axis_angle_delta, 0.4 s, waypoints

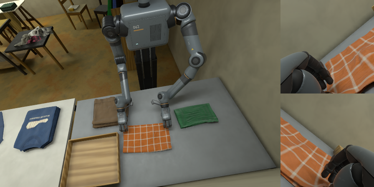R 505 -276 27, 41 -2 -91, 91 -5 41, 19, tips 16 30 123, 25 65 125, 6 66 125, -14 67 122. L 539 28 30, 43 -1 -90, -90 6 -43, 18, tips 16 -30 123, 25 -65 124, 6 -64 124, -14 -66 121. Base. Camera 873 -119 999, -57 0 -82, 16 98 -10

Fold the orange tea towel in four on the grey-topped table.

right position: -3.4 -0.1 5.5; gripper: 3.1; thumb: 0.1 -0.7 0.0; index: 0.1 0.6 0.0; middle: 0.0 0.5 0.0; ring: 0.0 0.3 0.0
left position: -3.2 -0.1 5.5; rotation: 0.08 -0.92 0.38 0.1; gripper: 3.1; thumb: 0.1 0.7 0.1; index: 0.1 -0.6 0.0; middle: 0.0 -0.6 0.1; ring: 0.0 -0.5 0.0
base: 0.0 0.0 0.0
